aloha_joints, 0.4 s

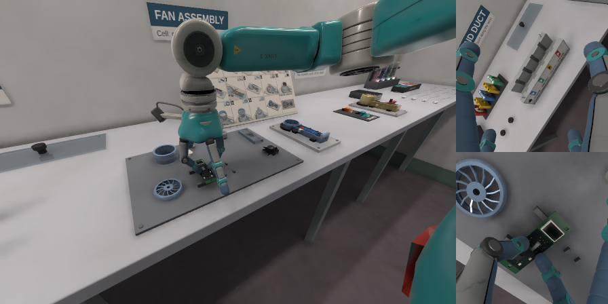R joints 56 49 -62 111 -110 90 -13, 407 -195 33, 1 1 -100, -13 -99 -1, 13, tips 0 -13 124, 90 0 113, 0 13 124, -89 0 115. L joints 11 64 62 144 -70 105 -65, 269 372 368, 69 -37 -62, -46 -89 1, 126, tips 0 73 123, 73 0 123, 0 -73 123, -73 0 123. Torso joints 438. Base. Head -38 32. Camera 147 -55 247, 67 -53 -52, -62 -79 0
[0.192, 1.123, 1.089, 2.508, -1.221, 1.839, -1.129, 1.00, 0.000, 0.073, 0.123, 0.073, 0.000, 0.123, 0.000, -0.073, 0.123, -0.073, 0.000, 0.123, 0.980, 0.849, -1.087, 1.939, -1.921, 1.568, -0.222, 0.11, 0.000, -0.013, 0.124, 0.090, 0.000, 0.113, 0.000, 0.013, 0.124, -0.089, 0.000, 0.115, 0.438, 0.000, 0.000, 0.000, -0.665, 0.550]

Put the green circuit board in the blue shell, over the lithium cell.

[0.192, 1.123, 1.090, 2.508, -1.220, 1.839, -1.129, 1.00, 0.000, 0.073, 0.123, 0.073, 0.000, 0.123, 0.000, -0.073, 0.123, -0.073, 0.000, 0.123, 0.928, 1.167, -0.964, 2.286, -2.037, 1.497, -0.170, 0.00, 0.000, -0.004, 0.119, 0.081, 0.000, 0.119, 0.000, 0.000, 0.116, -0.081, 0.000, 0.120, 0.438, 0.000, 0.000, 0.000, -0.664, 0.550]
